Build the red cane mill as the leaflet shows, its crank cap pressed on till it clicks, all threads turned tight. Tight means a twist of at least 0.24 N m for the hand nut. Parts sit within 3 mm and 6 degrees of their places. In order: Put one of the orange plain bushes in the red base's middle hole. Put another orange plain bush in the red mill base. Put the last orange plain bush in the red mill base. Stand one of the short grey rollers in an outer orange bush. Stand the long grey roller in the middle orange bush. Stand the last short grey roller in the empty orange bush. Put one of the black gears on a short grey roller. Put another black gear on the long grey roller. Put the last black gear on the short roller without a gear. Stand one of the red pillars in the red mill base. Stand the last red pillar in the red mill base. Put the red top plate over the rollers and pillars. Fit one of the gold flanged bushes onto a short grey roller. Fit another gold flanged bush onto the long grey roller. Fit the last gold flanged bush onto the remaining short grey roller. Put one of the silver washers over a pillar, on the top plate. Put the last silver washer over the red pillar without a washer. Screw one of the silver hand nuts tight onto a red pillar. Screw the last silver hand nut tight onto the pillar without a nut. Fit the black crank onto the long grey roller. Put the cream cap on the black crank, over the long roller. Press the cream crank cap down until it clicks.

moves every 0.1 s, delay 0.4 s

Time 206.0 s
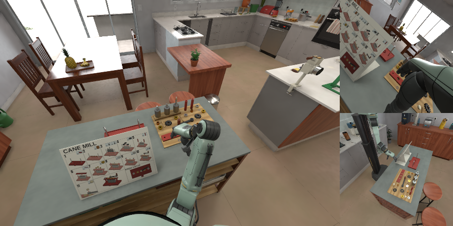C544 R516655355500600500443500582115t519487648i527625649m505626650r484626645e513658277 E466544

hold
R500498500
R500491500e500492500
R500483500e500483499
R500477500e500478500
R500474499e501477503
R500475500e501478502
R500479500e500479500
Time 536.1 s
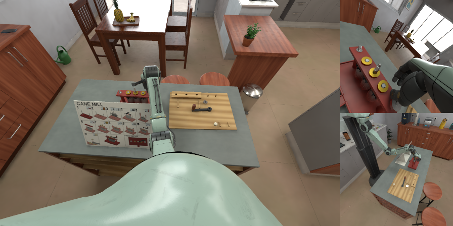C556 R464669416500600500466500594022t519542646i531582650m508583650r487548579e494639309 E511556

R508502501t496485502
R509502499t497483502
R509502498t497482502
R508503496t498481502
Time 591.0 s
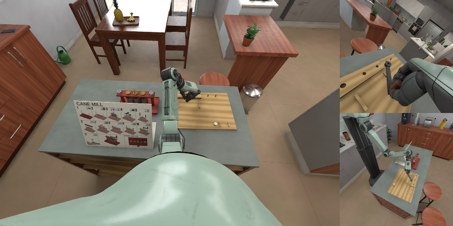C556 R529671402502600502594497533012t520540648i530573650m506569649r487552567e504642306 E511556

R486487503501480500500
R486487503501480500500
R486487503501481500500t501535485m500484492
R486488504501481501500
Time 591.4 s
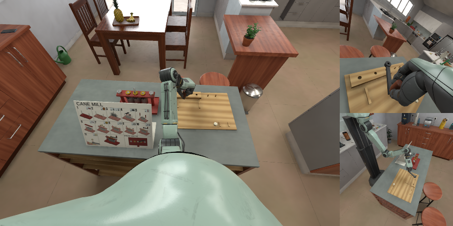C556 R522665403502600503579497561012t520540648i530573650m506569649r487552567e503645302 E511556

R486488504501480501500
R487487503502480500500
R487487503502480500500
R486488503501480501500
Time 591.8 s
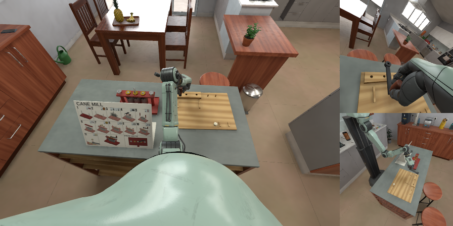C556 R516660405501600504557496582012t520540648i530573650m506569649r487552567e504646300 E511556

R485488504501480501500
R485488504501480501500
R486488504501480501500
R486488504501481501500
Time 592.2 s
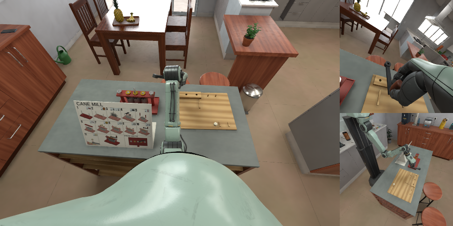C556 R510655406500600505532495594012t520540648i530573650m506569649r487552567e505646300 E511556

R485488504501481501500
R485489504501480501500
R485489504501480501500
R485489504501480501500
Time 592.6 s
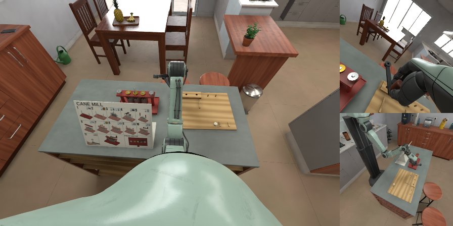C556 R503650408497600506498494600012t520540648i530573650m506569649r487552567e508643304 E511556

R485489504500480502500t501534485i497477490m501484492
R485490504500480502500
R485490504501480501500
R484491504501481501500
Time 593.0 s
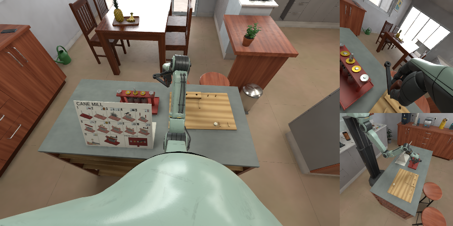C556 R496645410495600506467493594012t520540648i530573650m506569649r487552567e509639310 E511556

R484491504500481502500
R484492505500480502500
R483493505500480501500
R482494505500480501500
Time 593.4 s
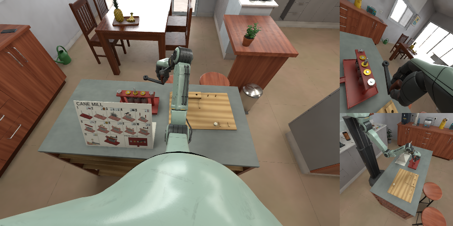C556 R489641412493600504440493580012t519540648i532572650m508570650r487552567e510633316 E511556

R482496504500481502500
R483499504500482502500
R484503504500484501500
R488510504500489501500
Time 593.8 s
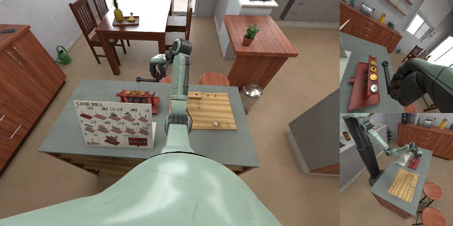C556 R481639414491600501418492557012t519540648i532572650m508570650r487552567e510624324 E511556

R492515502500495501500
R496513500
R499508500
R500504500t503534485
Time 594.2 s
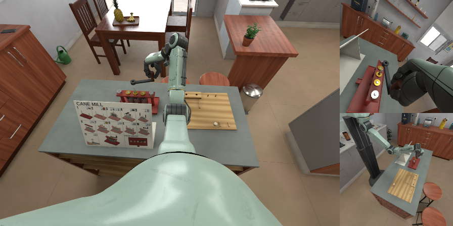C556 R474640415490599498408491537012t519540648i532572650m508570650r487552567e509618329 E511556

R500502499
hold
R500499500500499501500
hold
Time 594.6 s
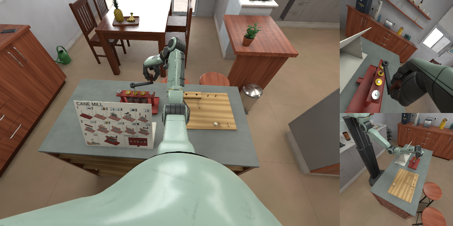C556 R473645416490599498407491535012t519540648i532572650m508570650r487552567e508618329 E511556

R501499500
Rt504534486i494477490
hold
hold
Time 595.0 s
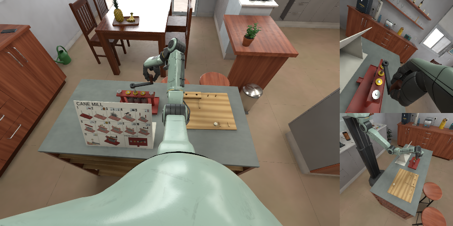C556 R473646416489599498407490534012t519540648i532572650m508570650r487552567e508618329 E511556

R500500499500502500500
R500501498501504499500
R501501497501504499500
R501500497500504499500
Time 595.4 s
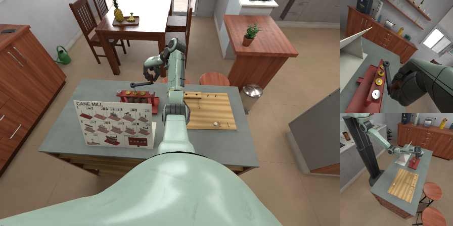C556 R473646416489599498407490534013t519540648i528573650m507570650r487552567e508618329 E511556

R501501498500504499500
R500501498500504499500
R501501498501503499500
R501501498501503499500
